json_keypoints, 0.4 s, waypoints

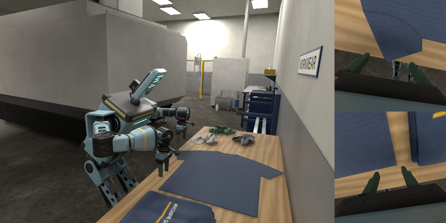R 475 -249 898, 0 0 -100, 0 -100 0, 60. L 379 252 907, 1 1 -100, -1 -100 -1, 110. Base. Camera 931 -1200 1449, -41 89 -20, 90 43 2
{"right": {"points": [475.3, -248.9, 1018.2, 475.4, -209.4, 898.1, 475.2, -289.5, 898.4]}, "left": {"points": [377.6, 250.9, 1026.9, 378.2, 187.0, 906.3, 379.3, 317.0, 907.4]}, "base": [0.0, 0.0, 0.000]}

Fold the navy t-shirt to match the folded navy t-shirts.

{"right": {"points": [475.0, -248.3, 1009.6, 474.6, -210.5, 889.5, 474.0, -286.5, 889.6]}, "left": {"points": [374.3, 250.4, 1018.0, 374.9, 193.4, 897.5, 376.0, 309.4, 898.5]}}
